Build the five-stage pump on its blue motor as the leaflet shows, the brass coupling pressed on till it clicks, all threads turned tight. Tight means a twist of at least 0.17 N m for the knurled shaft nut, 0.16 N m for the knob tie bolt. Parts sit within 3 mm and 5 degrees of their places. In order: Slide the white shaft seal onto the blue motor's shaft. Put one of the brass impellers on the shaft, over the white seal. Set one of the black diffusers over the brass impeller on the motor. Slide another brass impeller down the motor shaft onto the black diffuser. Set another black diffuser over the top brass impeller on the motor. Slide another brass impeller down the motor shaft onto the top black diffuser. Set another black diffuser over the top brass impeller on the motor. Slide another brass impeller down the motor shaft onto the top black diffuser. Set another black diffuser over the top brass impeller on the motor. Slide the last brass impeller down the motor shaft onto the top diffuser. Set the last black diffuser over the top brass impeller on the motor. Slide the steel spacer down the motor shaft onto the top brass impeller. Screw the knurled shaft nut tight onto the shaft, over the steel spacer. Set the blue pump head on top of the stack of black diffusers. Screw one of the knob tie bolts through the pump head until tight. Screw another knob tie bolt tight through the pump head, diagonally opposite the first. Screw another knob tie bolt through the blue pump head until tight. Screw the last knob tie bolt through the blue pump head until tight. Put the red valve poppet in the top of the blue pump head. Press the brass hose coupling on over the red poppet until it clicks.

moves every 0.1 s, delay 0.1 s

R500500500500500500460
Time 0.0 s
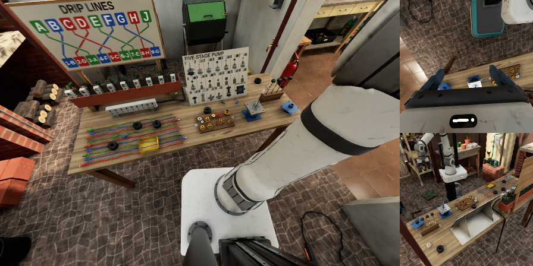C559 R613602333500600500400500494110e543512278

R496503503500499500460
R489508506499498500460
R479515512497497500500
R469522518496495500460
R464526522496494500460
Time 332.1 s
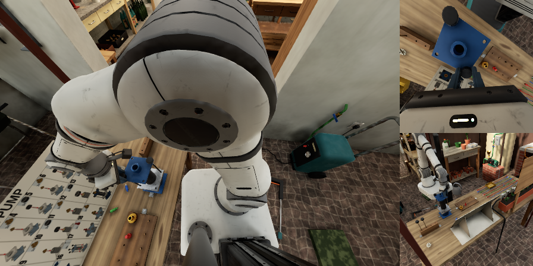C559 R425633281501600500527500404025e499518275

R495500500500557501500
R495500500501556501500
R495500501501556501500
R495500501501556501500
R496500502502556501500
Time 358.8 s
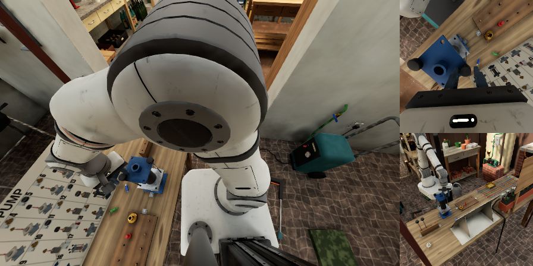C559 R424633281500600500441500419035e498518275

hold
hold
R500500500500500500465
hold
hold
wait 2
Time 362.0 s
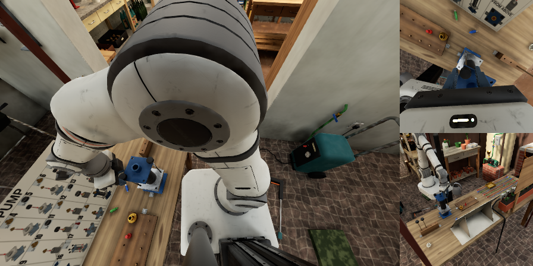C559 R424634281500600500457500591040e498518275

R500486499
R500477502500496500500
R499470508500489500500
R499472518500484500500
R498479529500482500500
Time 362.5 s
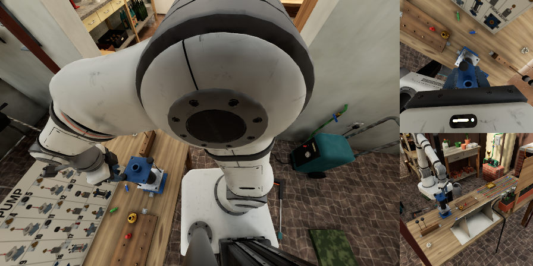C559 R423623284500600500448500585040e503517275

R497489537500481500500
R496499540500481500500
R496506540500482500500
R497510540500482500500
R497511540500481500500
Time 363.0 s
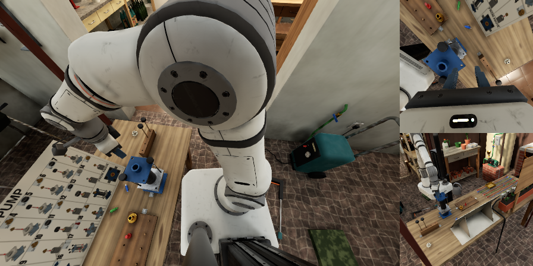C559 R421621306500600499420500560040e500518282

R497513539501481500500
R496515538501481500500
R497516537500481500500
R497516537500482500500
R497517537501482500500
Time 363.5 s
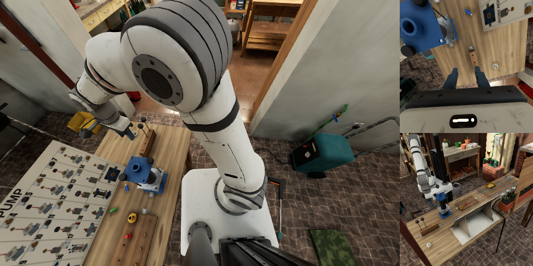C559 R420628325500600499405500531040e494522290

R496518537501481500500
R496519537500481501500
R497519535500482501500
R498518533500483500500
R498515528501486500500
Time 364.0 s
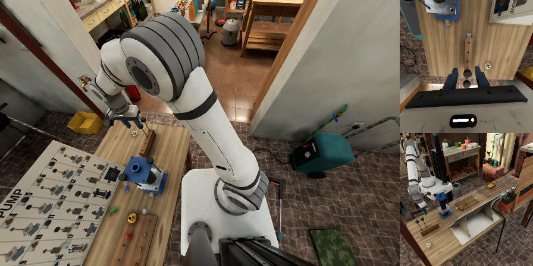C559 R417639347500600499400500493040e485531304

R498511520501490500500
R499506511500494500500
R500502504500497500500
hold
hold
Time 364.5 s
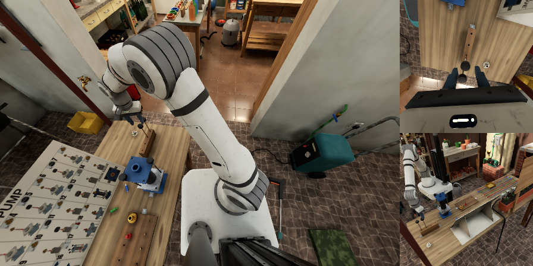C559 R417643353500600500402500482040e483534308

R500500499
hold
hold
hold
R500500499
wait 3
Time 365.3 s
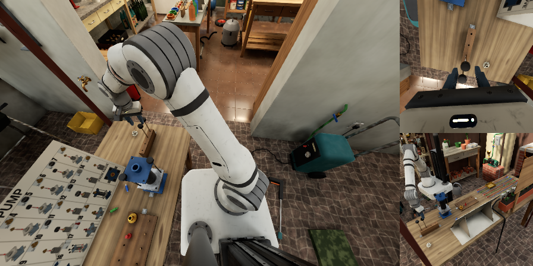C559 R417643352500600500402500483040e483534308

R500505500
R501511500
R502515500
R502516501
R501514501
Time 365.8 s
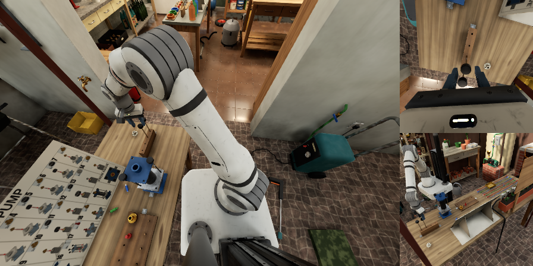C559 R417649353500600500402500483040e481536309

R500510500
R500505500
hold
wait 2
R500500499500500500460
hold
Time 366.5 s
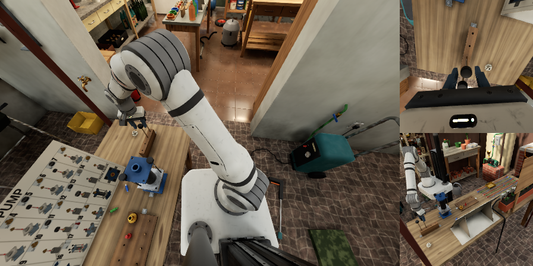C559 R418652353500600500402500483040e480537310

hold
R500499500
hold
hold
R500499500
R500497500
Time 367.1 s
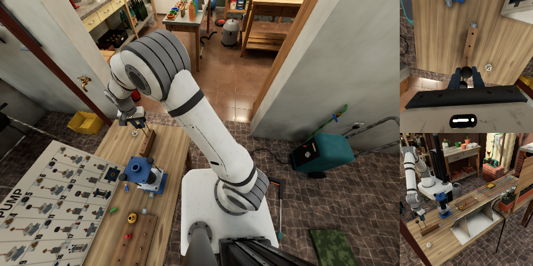C559 R418652352500600500402500483025e480537310

R500494500
R500492500
R500491500
R500490500
R500492500
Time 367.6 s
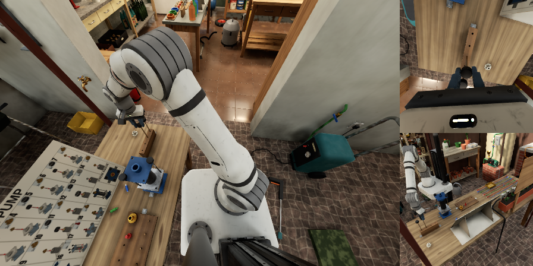C559 R418648352500600500402500483025e481536309

hold
hold
hold
R500491500500497500500
R500481500500493500500
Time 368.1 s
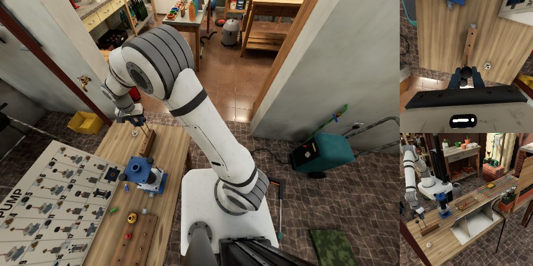C559 R418645352500600500402500481025e482535308

R500468500500488500500
R501459499500484500500
R501454498500482500500
R501453497500482500500
R502453494500481500500
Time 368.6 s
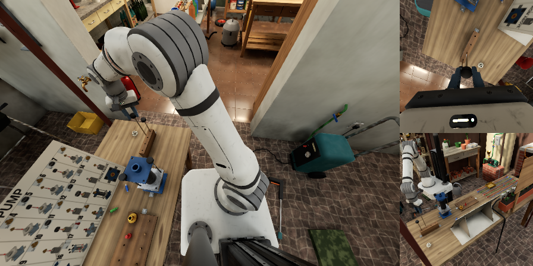C559 R418624352500600500411500454025e489528303

R504453491500481500500
R505453487500481500500
R506455483500481500500
R508458479499481500500
R510461475499481500500
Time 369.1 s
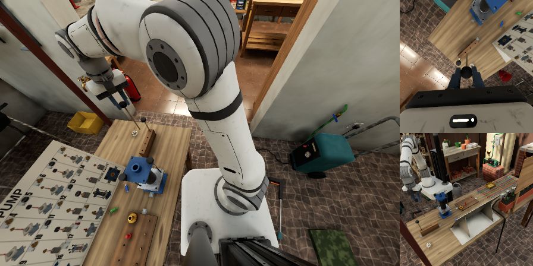C559 R420601345500600500431500427025e497523297

R511464471500481500500
R512468467500481500500
R514472463500481499500
R515477461500481499500
R515481459499481500500
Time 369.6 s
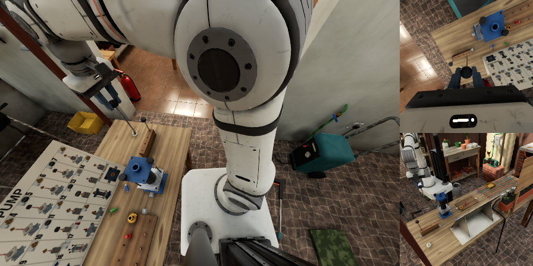C559 R428582326500600501465501406025e511515283

R516485457499481500500
R516488457500481500500
R516492456500482500500
R517495455499482500500
R517498455499481499500
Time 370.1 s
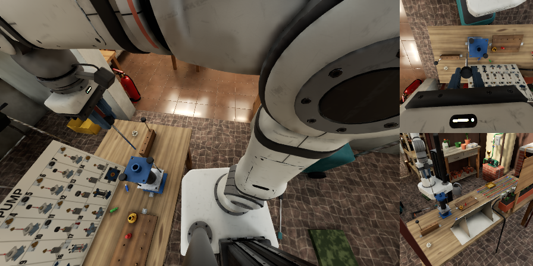C559 R437577302499600500500500400025e527512274

R516500457499482499500
R515502461499483500500
R511503470500487500500
R507503480500492500500
R503502491499496500500
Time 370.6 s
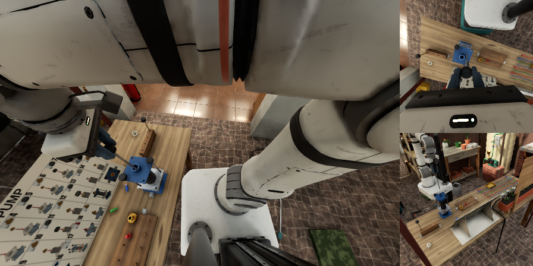C559 R444578283500600501527501404025e537511271

hold
R500499500
hold
hold
hold
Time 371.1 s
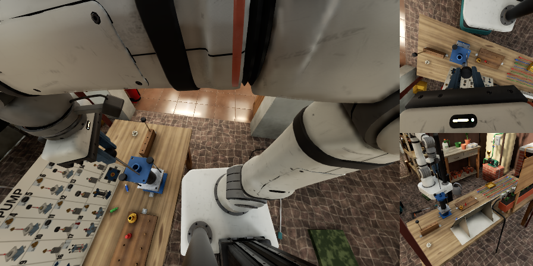C559 R444578283500600500528500404025e537511271

hold
R500500501
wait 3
R500506497
R500512494501500500500
R500518493
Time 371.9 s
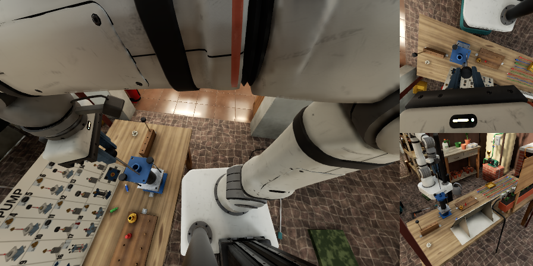C559 R444580282500600500528500404025e537511271

R500520493
R500518495
R500514497
R500508499
hold
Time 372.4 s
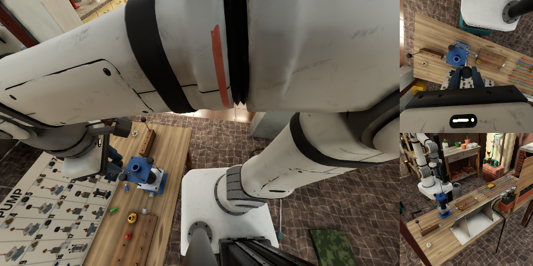C559 R444589279500600501528501404025e536511271

R500499500
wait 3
R500503500
R500506501
R500507501
R501506500
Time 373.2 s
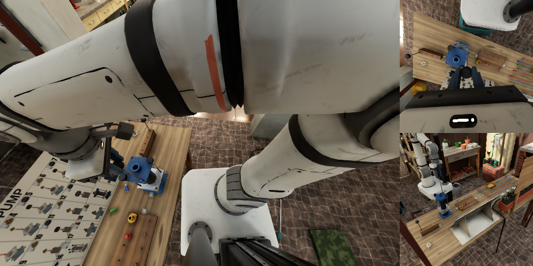C559 R444590279500600501528501404025e535511271

R500504500
R500501500
hold
hold
R500509500
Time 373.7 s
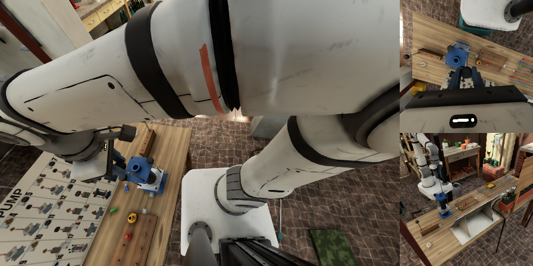C559 R444592279500600501528501404025e535511271

R500520500
R500530500
R500536500
R500540500
R500539500
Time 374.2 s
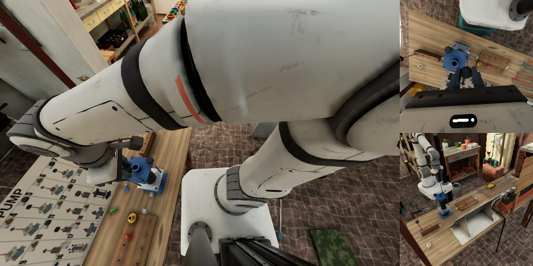C559 R444606279500600501528501404025e529512272

R500531499
R500521499
R500511500
hold
hold
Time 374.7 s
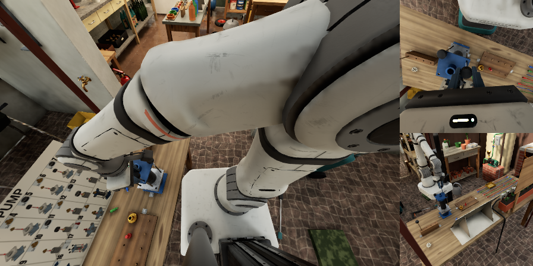C559 R444619279500600501528501404025e524512272

hold
R500507500
R500515500
R500522500
R500523500
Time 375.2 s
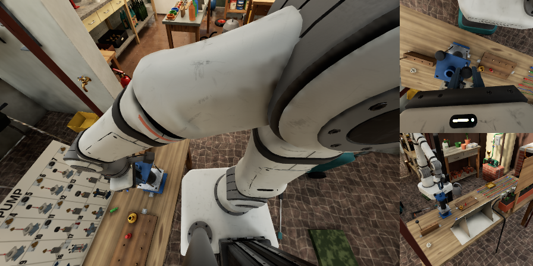C559 R444625279500600501528501404025e521512273

R500520500
R500515500
R500510500
R500507500
R500503500500500499500
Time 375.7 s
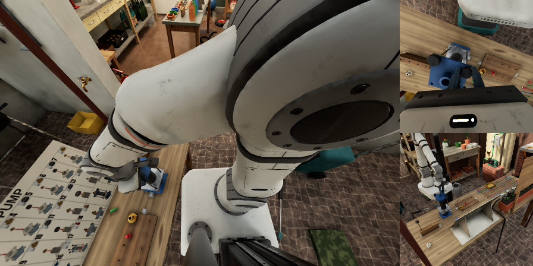C559 R444633279500600501528501404025e515513273

hold
hold
hold
R500501500500507501500
R500501500500516501500
R500501500500531500500
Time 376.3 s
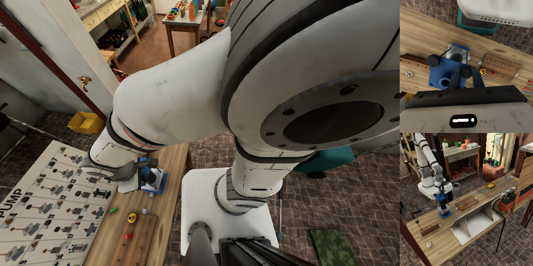C559 R444633279500600501521501402025e515513273

R499501500500546500500
R499501500500553500500
R500501500500553501500
R499501501500553501500
R499501501500554500500
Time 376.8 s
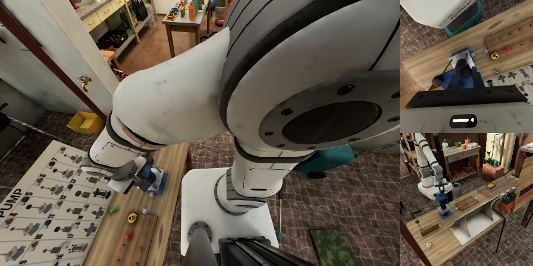C559 R444633279500600500439500421025e515513273

R499501500501554500500
R499501500501554500500
R499501500501554501500
R500501501501554501500
R500501501500554501500
